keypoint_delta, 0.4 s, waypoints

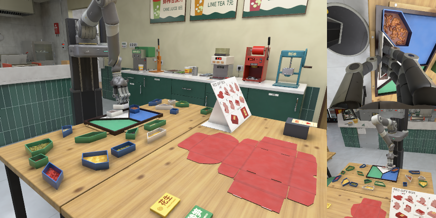R -287 362 1400, 14 99 -9, 80 -16 -58, 0, tips 0 -11 175, 30 10 178, 0 9 178, -30 9 178. Base. Camera 448, 1 28 96, 100 -2 0

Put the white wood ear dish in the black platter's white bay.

R497517497498502502505500497t500515492i500491496m500490496r500491496 B500500500
